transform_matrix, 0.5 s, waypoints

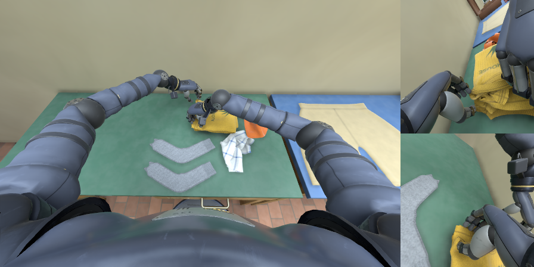R 515 46 871, 0 0 -100, 47 88 0, 34, tips 15 18 124, 21 68 125, 4 68 125, -12 69 122, -28 71 110. L 675 62 879, 11 -22 -97, -44 86 -25, 27, tips 15 -26 124, 21 -68 125, 4 -68 125, -12 -68 121, -28 -71 109. Base. Head 3 58. Camera 119 3 1409, 53 3 -85, 5 -100 0
right matrix: -0.881 0.473 0.002 0.515 0.473 0.881 -0.004 0.046 -0.003 -0.002 -1.000 0.871; gripper: 0.034; thumb: 0.015 0.018 0.124; index: 0.021 0.068 0.125; middle: 0.004 0.068 0.125; ring: -0.012 0.069 0.122; little: -0.028 0.071 0.110
left matrix: -0.890 -0.441 0.114 0.675 -0.455 0.862 -0.223 0.062 0.000 -0.250 -0.968 0.879; gripper: 0.027; thumb: 0.015 -0.026 0.124; index: 0.021 -0.068 0.125; middle: 0.004 -0.068 0.125; ring: -0.012 -0.068 0.121; little: -0.028 -0.071 0.109
base: 0.000 0.000 0.000
head: 0.052 1.014

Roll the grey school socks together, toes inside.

right matrix: -0.880 0.475 0.001 0.512 0.475 0.880 -0.006 0.074 -0.004 -0.004 -1.000 0.870; gripper: 0.017; thumb: 0.016 0.035 0.122; index: 0.021 0.061 0.124; middle: 0.004 0.063 0.124; ring: -0.012 0.061 0.122; little: -0.027 0.063 0.110
left matrix: -0.890 -0.448 0.086 0.675 -0.456 0.873 -0.172 0.093 0.002 -0.192 -0.981 0.877; gripper: 0.028; thumb: 0.015 -0.025 0.125; ring: -0.012 -0.069 0.121
base: 0.000 0.000 -0.001
head: 0.049 1.014
